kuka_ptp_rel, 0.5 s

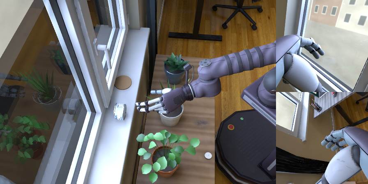R joints 43 -37 60 133 39 12 73, 489 -73 500, 62 73 -28, 60 -68 -42, 114, tips 15 -24 137, 21 109 141, 4 109 141, -13 110 136, -28 111 118. L joints 38 -17 -23 102 54 -10 -16, 271 794 527, 71 49 -51, 34 -87 -35, 100, tips 15 15 140, 24 -100 140, 6 -99 140, -9 -32 70, -22 -32 63. Torso joints 542. Camera -222 1133 1437, 49 -30 -82, -59 -81 -5

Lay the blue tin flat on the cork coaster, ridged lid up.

R: PTP_REL {A1 -0.13, A2 0.01, A3 -0.15, A4 0.05, A5 0.00, A6 0.01, A7 -0.05}
L: PTP_REL {A1 0.28, A2 18.27, A3 4.02, A4 -14.85, A5 29.63, A6 -18.00, A7 -20.26}
L: GRIP(100.0)
